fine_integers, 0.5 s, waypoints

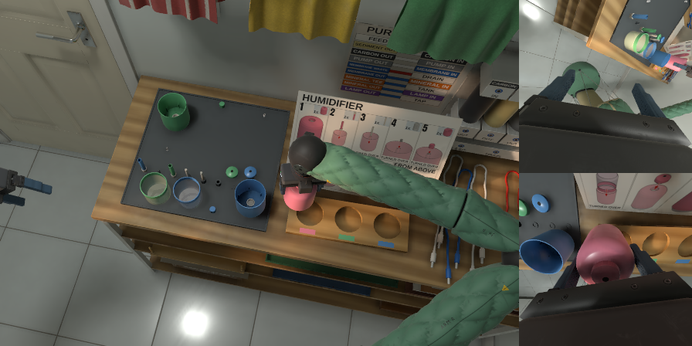R 605 -264 135, 0 0 -100, 1 -100 0, 84. L 606 404 217, 0 -58 -82, 0 -82 58, 104. Base. Camera 147 -117 1330, 39 -3 -92, -8 -100 0
60546,-26434,13540,31392,120,-1,8430,60631,40371,21654,25281,-44,-37,10364,0,0,0

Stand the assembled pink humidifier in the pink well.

60453,-26471,12118,31418,-32,63,7427,60582,40404,21680,25280,-44,-32,10364,-2,6,-3
